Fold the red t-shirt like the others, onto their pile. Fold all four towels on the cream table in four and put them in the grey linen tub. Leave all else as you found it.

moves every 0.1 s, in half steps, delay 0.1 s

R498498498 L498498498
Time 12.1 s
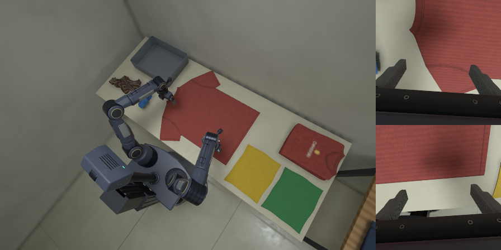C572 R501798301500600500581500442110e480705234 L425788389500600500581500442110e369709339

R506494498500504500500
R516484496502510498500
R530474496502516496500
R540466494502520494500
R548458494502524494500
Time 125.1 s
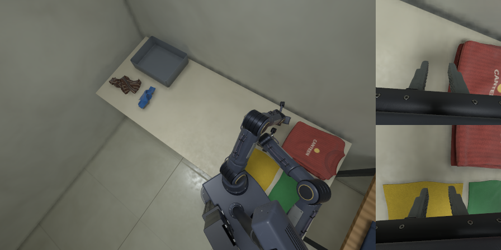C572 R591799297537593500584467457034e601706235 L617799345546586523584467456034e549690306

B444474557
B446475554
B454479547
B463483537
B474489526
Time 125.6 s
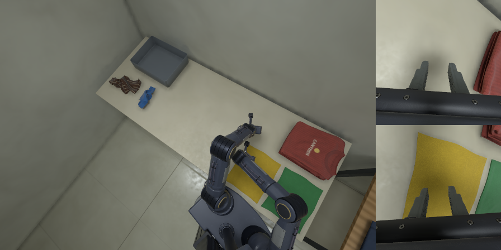C572 R557799279536593508591467474034e578706220 L573799331541586532591467473034e514690280

B487495513
hold
hold
hold
hold
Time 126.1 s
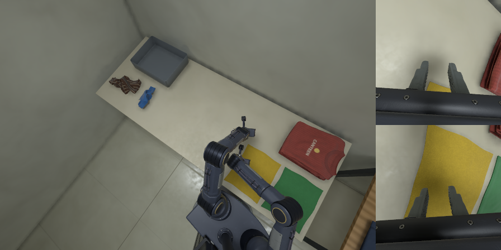C572 R552800276536593509591467477034e573707216 L566799329539586533592467477034e505691272

hold
hold
hold
R504500494502504500516 L500498492500504502516
R508500490502510502500 L498500486502510504500
R512502488502516504500 L496502482502516504500
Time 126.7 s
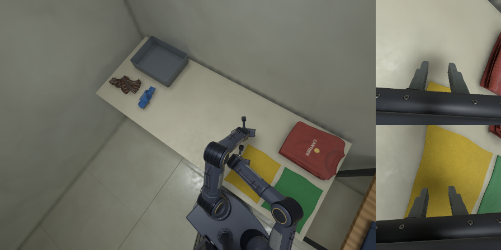C572 R552799275536593509591467476034e573706216 L566799328539586532591468476034e505690272

R516504488502518504500 L496502480502520506500
R518504486504522504500 L496502476502522506500
R520504482504526504500 L496504472502526508500
R524504480504530504500 L494506468502530510500
R526504480504532504500 L494504466504532510500
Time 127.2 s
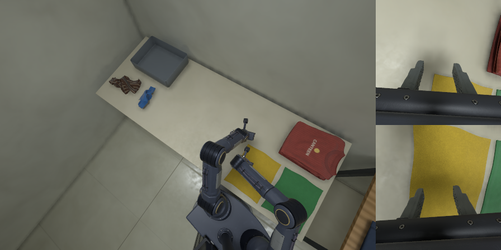C572 R556801272534594505586471458050e576705215 L565800323540588527587473458050e501691273

R526506480506532506500 L492506464504532510500
R524506478506534506500 L492506464504532510500
R526506478506534506500 L492506466502534510500
R528506478506534506500 L492506464502536512500
R526506478504534506500 L490506466504534512500
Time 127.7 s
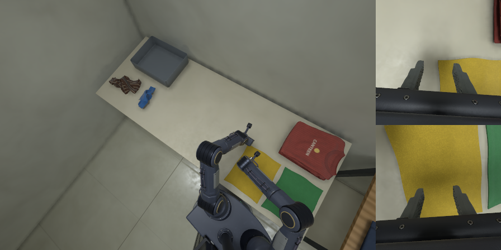C572 R563802267530595500571478433050e580702212 L563802314538591518572483433050e497691273

R526504480504534506500e526496492 L492504466504532510500
R526506480506534506500e526496490 L492506464502534510500
R526506480506534506500 L492506464502534510500
R524506478506532506500 L490506466502534510500
R526506478506534506500 L490506466504534512500
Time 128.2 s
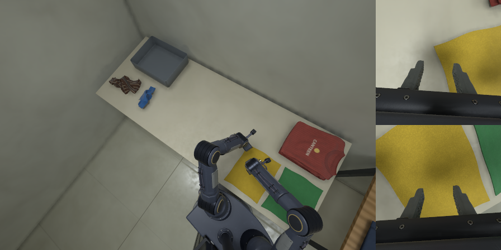C572 R570804262524597496547485413050e586701209 L560804306533594509549491413050e495691274

R526506480504534506500 L492506464504534512500
R526506480504534506500 L492506464504534510500
R526506480506532506500 L490506466504534510500
R526506480506534506500 L488506466502534512500
R526506480506534506500 L490504466502534512500
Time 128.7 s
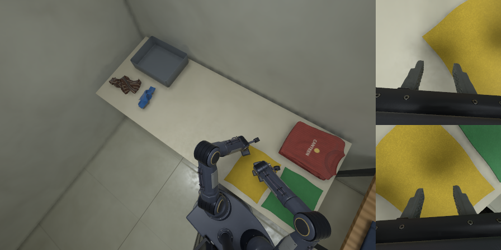C572 R577806257517598494519491402050e591698205 L558806297526597503520498402050e496691273

R526506480506534506500 L490506466504534510500
R526504480506534506500 L490506466504534510500
R526506480504534506500e524498486 L490506466502534510500
R526506480504534506500e524498484 L490506468502534512500
R524506482506532506500e520496484 L490506468504534512500
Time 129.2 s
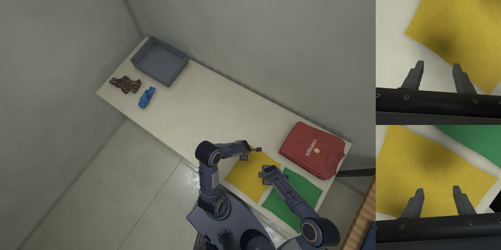C572 R584808253510599495487496401050e596696201 L555808289516599499488501401050e497691273

R526506480506534506500 L490504466504534510500
R526504482504532506500 L490504468504532510500
R524504484504530504500 L492504470504530510500
R520504486504526504500 L492504474502528508500
R518504486504524504500 L492504478502524508500
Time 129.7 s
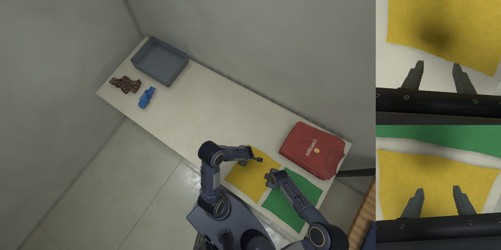C572 R591810248503600497458499409050e600695196 L552810281506600499459502409050e500690273

R514502488504520504500 L494504480502520506500
R512502490504516502500 L496502482502516506500
R510502490502512502500 L496500486500512504500
L496500492500506502500
R502500498500502500500
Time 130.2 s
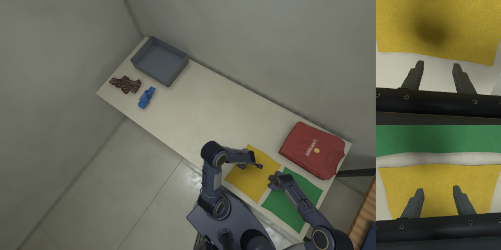C572 R594811246500600500443500418050e602694194 L551811277500600500443500418050e503691273

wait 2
R498498498
hold
R498498498
R496498498 L498498500
hold
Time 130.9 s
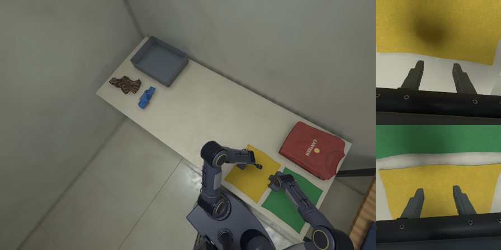C572 R595811246500600500443500418050e602694194 L551811276500600500443500418050e503691273

hold
hold
R500518498 L500518496500502500500
R500538498500502500500 L502538496
R502552498 L504552496500502500500
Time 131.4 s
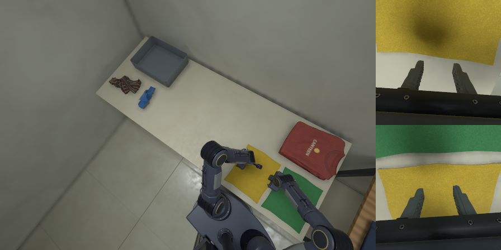C572 R594812246500600500443500418050e602695195 L550813277500600500442500418050e504691273

R502558498502502500500 L504558498
R502560496502502500500e508536534 L504560496502502500500
R500562494 L504562496e548540526
R502554496500502500500 L504554496500502500500e540538522
R500544498 L502544498500502500500e536532516
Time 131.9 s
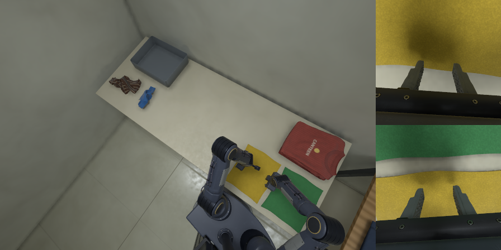C572 R595828245500600500441500419050e603703204 L552828276500600500441500419050e516700280

R500524498 L500524498
hold
hold
hold
hold
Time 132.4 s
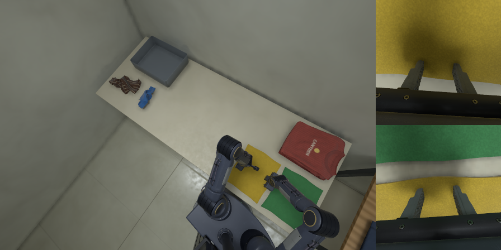C572 R595834245500600500441500419050e603707207 L552835276500600500440500420050e521704282

hold
R500500498
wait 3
R500500498 L500500498
R500502498 L500504498
L500506498
R500502500 L500506498
L500506498
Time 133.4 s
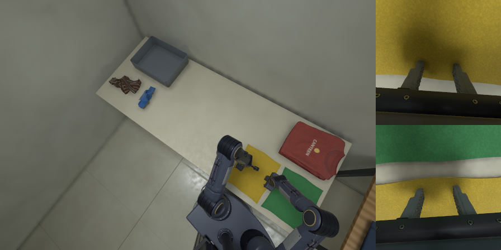C572 R595835245500600500441500419050e603708208 L552835276500600500440500420050e521705282

R500502498 L500506498
R500502498
hold
hold
R500502498500500500495 L500506498500500500495
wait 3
R500504498500502500495
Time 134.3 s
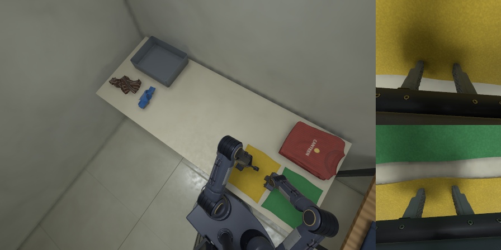C572 R595835245500600500441500419045e603708208 L552835276500600500440500420050e522705282

L500504498
R500502498500500500495
L498506498500500500495
R500502498500500500495
L498506498500500500495
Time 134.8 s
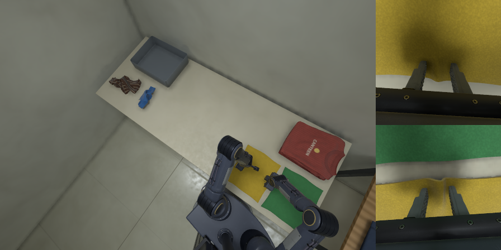C572 R595835245500600500440500420035e603708208 L552835276500600500440500420040e522705282

R500504496500500500495
L498504498500500500495
R500504496500500500495
L498506498500500500495
R500502498500500500495
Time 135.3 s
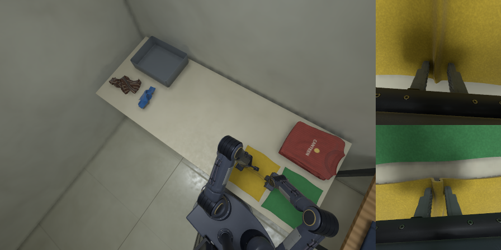C572 R595835245500600500440500420021e603708208 L552835276500600501440501420031e522705282

L498506498500500502495
R500504498500500500495
L498506498498498500495
R500504496500500500496
L496506498500500500495
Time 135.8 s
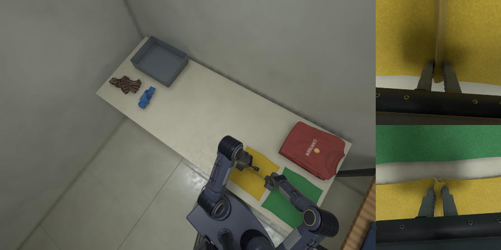C572 R595835245500600500441500420012e603708208 L552835276500600500440500420017e522705282

hold
R500502498 L496506500500500500496
R500502498500500500497
R500504496 L496506498500500502497
R500504496500500500497
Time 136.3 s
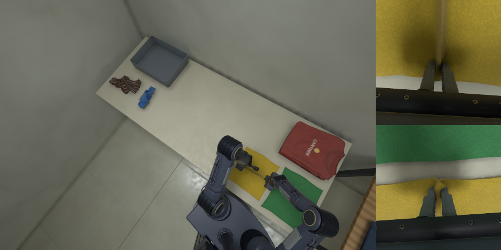C572 R595835246500600500441500420010e603708208 L552835276501600500440501420011e521705282

L498506500500500502497
hold
hold
hold
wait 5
R498492496 L496494498
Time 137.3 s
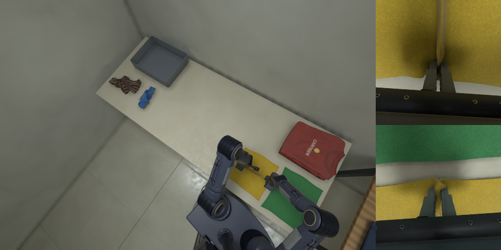C572 R595835246500600500441500419009e603708208 L552835276500600500440500420005e521705282

R498476496 L496478498
R498458496 L496460498
R498444494 L494444496500498500500
R496438490 L494438494
R494436490 L494438492
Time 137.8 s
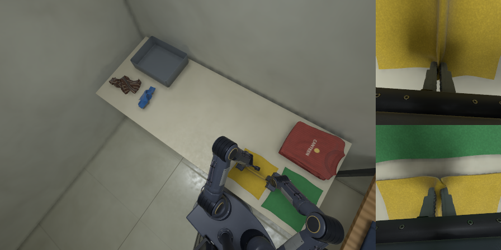C572 R595826245500600500441500420009e603703203 L552826276500600500441500420005e515700280

R494438490 L494440492
R494440490 L494440492
R494440488e500470460 L492440490
R494440486e500472460 L492440488
R492440484e496470458 L490440484
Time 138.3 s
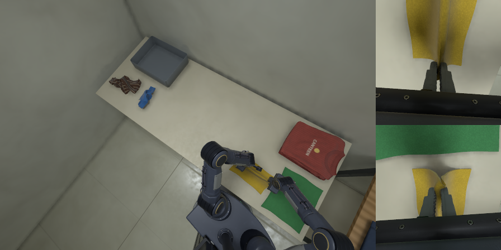C572 R593809243500600500441500420009e601693192 L550810274500600500441500419005e503690272

R490440482e492472458 L488440482
R488444480e492474458 L488444482
R488446478e492476458 L488446482
R490456480e492482466 L488456484
R492468486e494488476 L490468486
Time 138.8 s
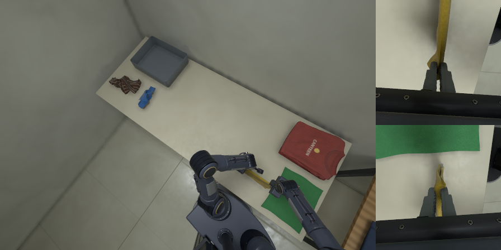C572 R590794238500600500441500420009e599685180 L547795270500600500441500419005e492683261

R496482492e498494488 L494482492
hold
hold
hold
hold
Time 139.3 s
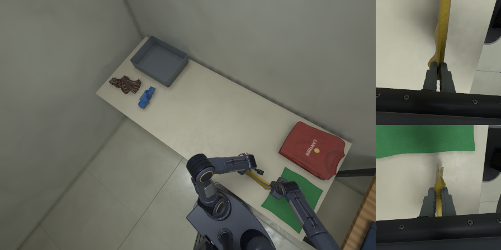C572 R589791237500600500441500420009e598683177 L546792268500600500441500419005e489681257

hold
hold
hold
hold
hold
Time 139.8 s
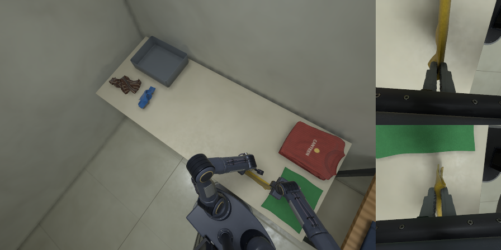C572 R589791237500600500441500420009e598683177 L546792268500600500441500419005e489681257

hold
hold
hold
hold
hold
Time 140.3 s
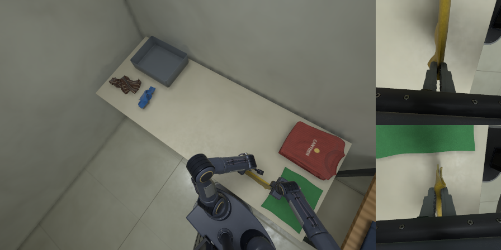C572 R589791237500600500441500420009e598683177 L546792268500600500441500419005e489681257

hold
hold
hold
hold
hold
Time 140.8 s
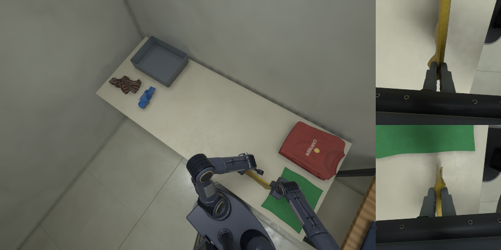C572 R589791237500600500441500420009e598683177 L546792268500600500441500419005e489681258

hold
R496500492496500500500 L496500494498500502500
R494502488494500502500 L492502488494500504500
R490506486492500506500 L490504484492500506500
R490508486490500508500 L490506484490500508500
R492512486486500508500 L492512484488500510500
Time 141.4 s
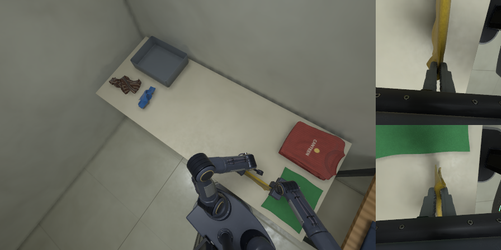C572 R588792235497600495441494420009e599683178 L545792266497600496441495420005e489681258

R492516488486500508500 L492518486486498510500
R496524492484500510500 L496522492484498510500
R500528498484500512500 L500526500484500512500
R508534508484500512500 L506532508482500512500
R514540516484500510500 L512538516482500512500
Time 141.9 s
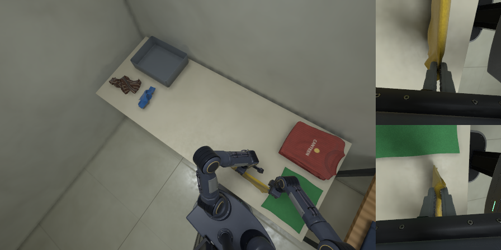C572 R587798234487597482442478421009e602689185 L544798265487598482443478421005e495686266

R516540522484500510500 L514540522484500510500
R518538524486500510500 L516540524488500510500
R518536524488500508500 L518536526490500508500
R520534524492500506500 L520534526492500506500
R520532528494500504500 L520532528492500504500
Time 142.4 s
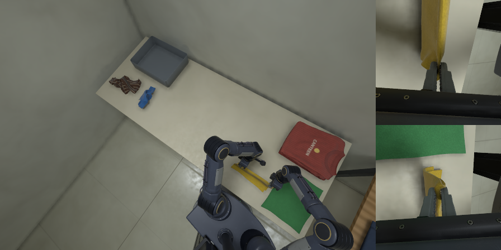C572 R592809240479593469445462426009e608702198 L549809271479593470446463425005e506697280

R522532530494500504500 L520532530492500506500
R522532530492500504500 L520532530494500506500
R522532528492500504500e514560534 L522532530494500506500
R522532528494500504500 L520530530494500504500
R522532528496500504500 L520532528496500502500
